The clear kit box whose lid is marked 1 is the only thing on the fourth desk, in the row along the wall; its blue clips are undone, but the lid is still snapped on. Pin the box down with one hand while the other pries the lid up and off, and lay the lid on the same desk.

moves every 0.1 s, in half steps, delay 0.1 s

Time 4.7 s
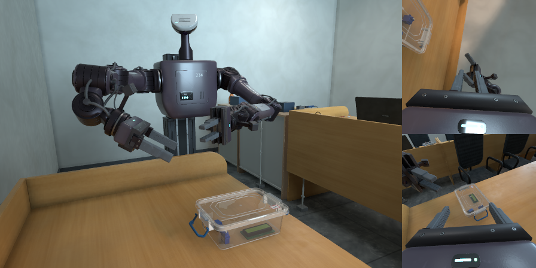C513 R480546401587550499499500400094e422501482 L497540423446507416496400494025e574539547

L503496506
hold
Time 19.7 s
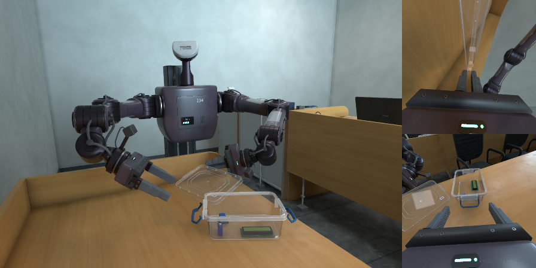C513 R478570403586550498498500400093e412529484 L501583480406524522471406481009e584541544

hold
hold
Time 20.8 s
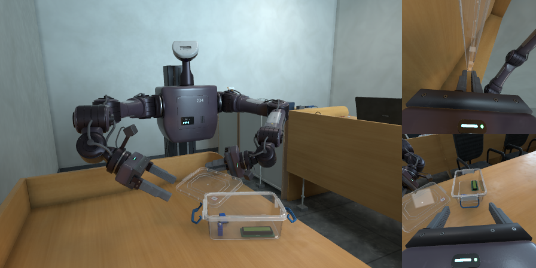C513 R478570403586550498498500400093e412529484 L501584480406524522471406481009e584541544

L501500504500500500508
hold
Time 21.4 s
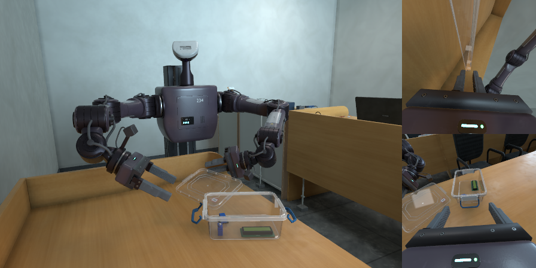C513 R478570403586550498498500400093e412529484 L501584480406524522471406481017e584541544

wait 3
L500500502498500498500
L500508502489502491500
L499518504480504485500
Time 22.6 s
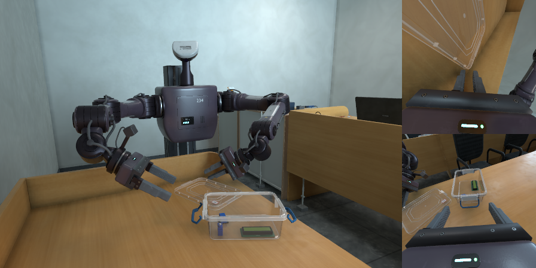C513 R478570403586550498498500400093e412529484 L501593481415551517450414509017e586532545

L539464503
L546434498
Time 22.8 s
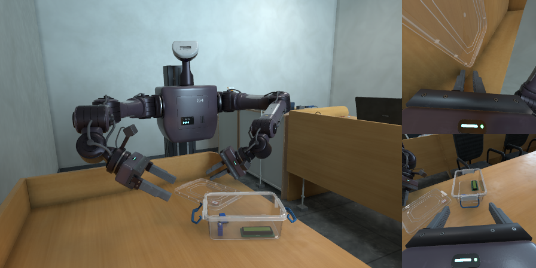C513 R478570403586550498498500400093e412529484 L506590481416552516449414509017e587530546

L550420493
L546424494e499452508
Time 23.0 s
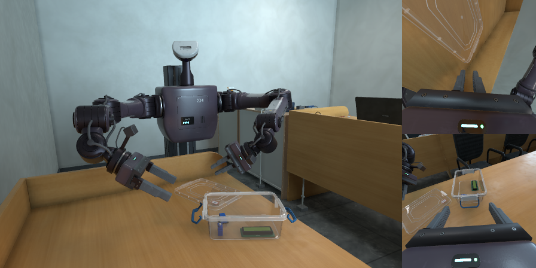C513 R478570403586550498498500400093e412529484 L510583481416552516449414510017e588525548

L528454498e495466505
L508486501
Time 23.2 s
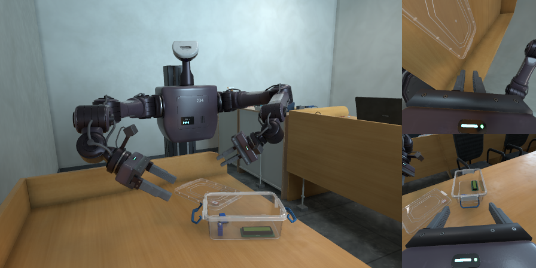C513 R478570403586550498498500400093e412529484 L515575480416552516449414510017e589521549

hold
hold
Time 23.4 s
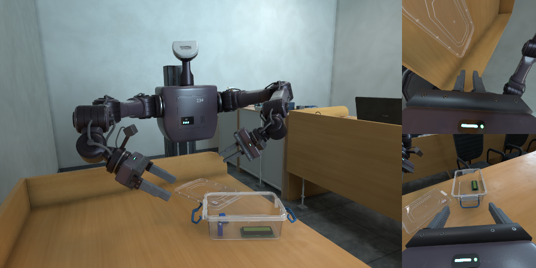C513 R478570403586550498498500400093e412529484 L515575480416552516449414509017e589521549

hold
L501498504
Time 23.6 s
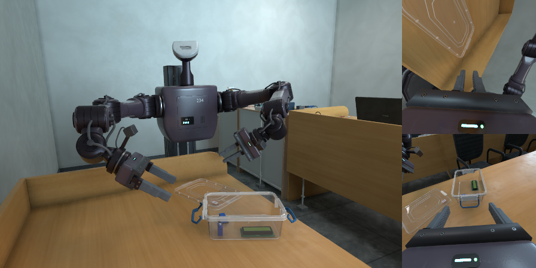C513 R478570403586550498498500400093e412529484 L515575480416551516449414509017e589521549

hold
hold
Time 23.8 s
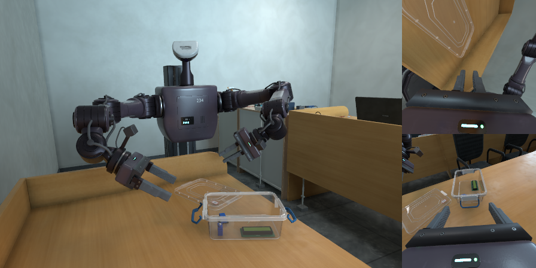C513 R478570403586550498498500400093e412529484 L515575480416551516449414509017e589521549

hold
hold
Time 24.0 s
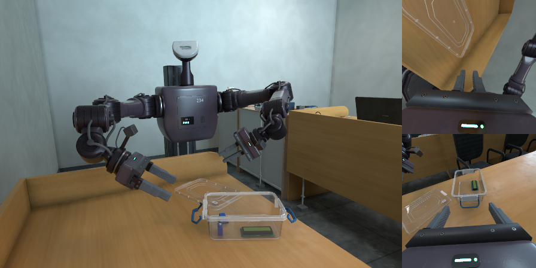C513 R478570403586550498498500400093e412529484 L515575480416551516449414509017e589521549

hold
hold
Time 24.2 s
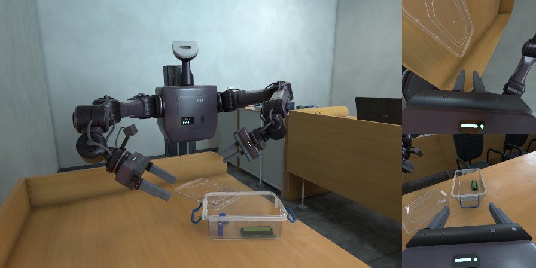C513 R478570403586550498498500400093e412529484 L515575480416551516449414509017e589521549

done
